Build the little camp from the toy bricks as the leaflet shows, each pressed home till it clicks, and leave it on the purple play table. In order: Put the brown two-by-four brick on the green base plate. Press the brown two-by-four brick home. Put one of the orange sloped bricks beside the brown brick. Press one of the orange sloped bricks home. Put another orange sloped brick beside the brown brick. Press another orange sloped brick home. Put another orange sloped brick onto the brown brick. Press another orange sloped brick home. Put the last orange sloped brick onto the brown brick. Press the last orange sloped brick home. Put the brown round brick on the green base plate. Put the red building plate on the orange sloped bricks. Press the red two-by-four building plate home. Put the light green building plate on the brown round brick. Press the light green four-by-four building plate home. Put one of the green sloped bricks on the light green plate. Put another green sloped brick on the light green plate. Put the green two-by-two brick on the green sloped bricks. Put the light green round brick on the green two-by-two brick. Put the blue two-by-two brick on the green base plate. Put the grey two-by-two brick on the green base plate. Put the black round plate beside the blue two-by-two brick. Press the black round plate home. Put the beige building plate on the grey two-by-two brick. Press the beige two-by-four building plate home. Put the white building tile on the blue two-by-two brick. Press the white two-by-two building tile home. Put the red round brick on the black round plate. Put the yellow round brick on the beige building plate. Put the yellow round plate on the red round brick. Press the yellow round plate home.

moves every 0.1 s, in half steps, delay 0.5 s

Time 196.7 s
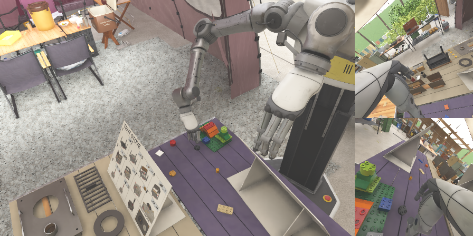C542 R502748484502600497530497405031t514518623i517582624m507547580r489543571e525645569 L544610356500600500568500573104t509510633i525388635m507387635r489387631e641586339

R514538493503502501500t500503499i500497500m500500499r500500499
R516550490t500501500i500499500m500500501r500500501
R516550490m500500501r500500501
R511544494t500503499i500498499m500500499r500500499
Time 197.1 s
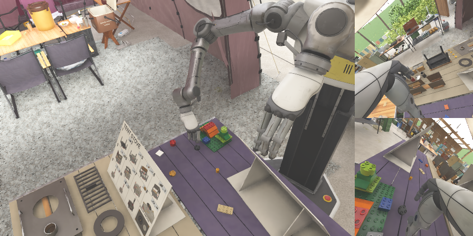C542 R502748484501600498530497405028t514519623i517580623m507547580r489543571e525644569 L544609356500600500568500573104t509510633i525388635m507387635r489387631e641586339

R506536500501500502500t500500499i500499500m500500499r500500499
R503526501t500503500i500496501
R503516501t501505500i500496501m500500501r500500501
R502506499t501509500i500495500
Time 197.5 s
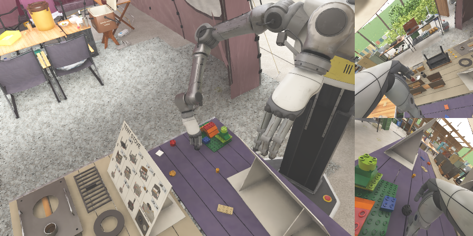C542 R504756483501600499529498404026t515520623i517578623m507547580r489543571e526650566 L544610356500600500568500573104t509510633i525388635m507387635r489387631e641586339

Rt502510500i501495500
Rt501504500i501495500
Rt500500499i501498499m500500499r500500499
Rt500502499i501495498m500500497r500500497
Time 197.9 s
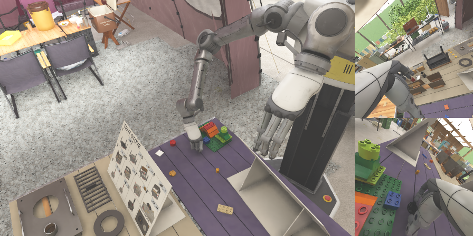C542 R505764482500600499529499404023t515522622i517575624m507547580r489543571e528657563 L544610356500600500568500573104t509510633i525388635m507387635r489387631e641586339

Rt500503499m500500496
R503500501t500505499i500495499r500500497
Rt500505499m500500497r500500497
Rm500500497r500500497
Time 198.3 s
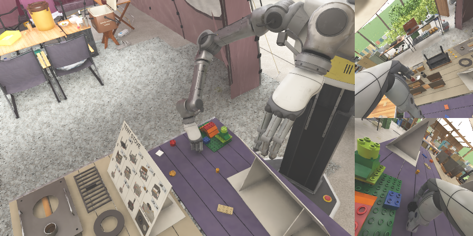C542 R505764482500600499529499404015t516528622i518573624m507547580r489543572e529657563 L545610356500600500568500573104t509510633i525388635m507387635r489387631e641586339

Rm500500497r500500497
Rm500500497r500501497
hold
Rm500501497r500501498
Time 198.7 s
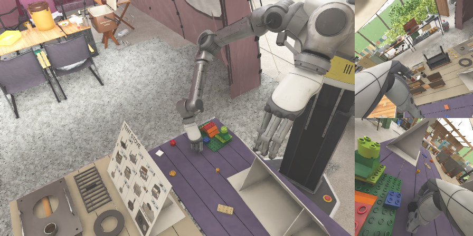C542 R505764482500600499529499404016t516528622i518572623m507547576r489544568e529657563 L544610356500600500568500573104t509510633i525388635m507387635r489387631e641586339

hold
R503496501
R504478501500498500500
R506460500500494500500
